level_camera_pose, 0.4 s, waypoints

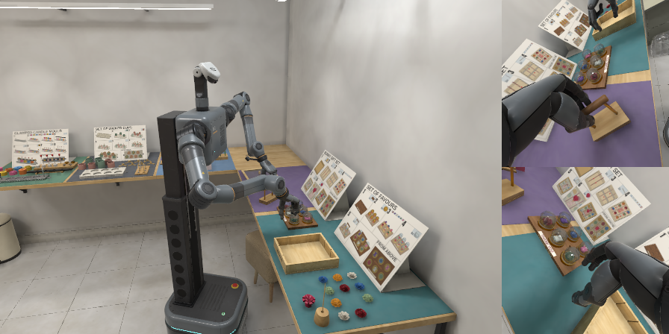R 173 760 1363, -2 100 -1, 81 2 59, 59, tips 16 9 124, 27 84 125, 6 84 125, -13 40 67. L 97 753 1733, 1 100 0, -75 0 67, 20, tips 16 -29 124, 25 -65 125, 6 -65 125, -13 -40 65. Base. Camera 871, 0 35 94, 100 1 0
R543690591498600499581502559059t500500500i500500500m500500500r500500500 L524688683501600500425500567020t500500500i500500500m500500500r500500500 B500500500

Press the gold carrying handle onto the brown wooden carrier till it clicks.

Rm500501500r500500499 L524688683501600500425500566008t500494500i499505500m500505500r500500501
